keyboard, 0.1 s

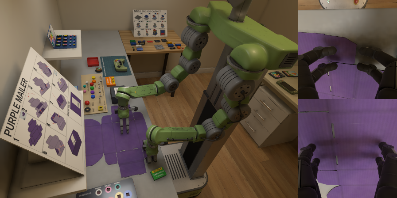R -67 959 785, 0 100 1, 24 1 -97, 126, tips 18 -74 147, 18 74 147, -18 74 147, -18 -74 147. L 102 974 576, -4 99 15, 25 16 -96, 40, tips 18 28 131, 18 -28 130, -18 -28 130, -18 28 130. Base. Camera 1767, 7 68 73, 99 -11 0

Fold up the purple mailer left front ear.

R> f1 L> f1 w1
